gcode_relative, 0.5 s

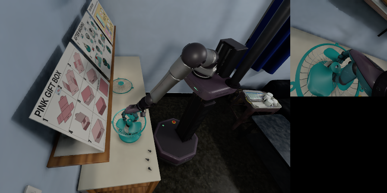R 578 37 163, 11 10 -99, 84 -54 4, 47, tips 15 16 124, 24 78 125, 6 78 125, -10 40 66, -22 39 60. Base. Camera 730 540 957, -30 -62 -73, -93 37 8

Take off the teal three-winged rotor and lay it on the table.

G91 G1 X-0.4 Y0.9 Z-1.3 A0.2 B0.1 C-3.9 S47.2
